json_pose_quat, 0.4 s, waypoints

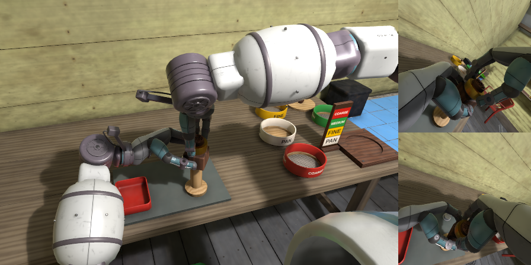R 625 315 186, 1 -1 -100, 97 -25 1, 52, tips 23 21 153, 30 93 155, 6 93 154. L 625 318 137, -31 -92 -26, -95 32 1, 52, tips 22 -22 153, 29 -94 154, 6 -95 154. Base. Camera 50 324 622, 82 -3 -58, -2 -100 1
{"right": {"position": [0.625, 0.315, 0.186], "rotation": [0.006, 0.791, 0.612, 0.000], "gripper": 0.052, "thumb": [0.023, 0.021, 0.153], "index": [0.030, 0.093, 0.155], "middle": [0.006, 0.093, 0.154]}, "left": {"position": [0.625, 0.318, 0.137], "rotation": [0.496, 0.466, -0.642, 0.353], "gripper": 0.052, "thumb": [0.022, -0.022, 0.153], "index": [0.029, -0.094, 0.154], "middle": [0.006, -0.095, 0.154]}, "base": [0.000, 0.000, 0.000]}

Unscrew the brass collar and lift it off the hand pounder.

{"right": {"position": [0.622, 0.313, 0.187], "rotation": [0.003, 0.450, 0.893, -0.001], "gripper": 0.036, "thumb": [0.022, 0.034, 0.151], "index": [0.030, 0.085, 0.153], "middle": [0.006, 0.089, 0.154]}, "left": {"position": [0.626, 0.318, 0.138], "rotation": [0.497, 0.466, -0.642, 0.351], "gripper": 0.037, "thumb": [0.024, -0.054, 0.145], "index": [0.029, -0.072, 0.150], "middle": [0.006, -0.081, 0.151]}}
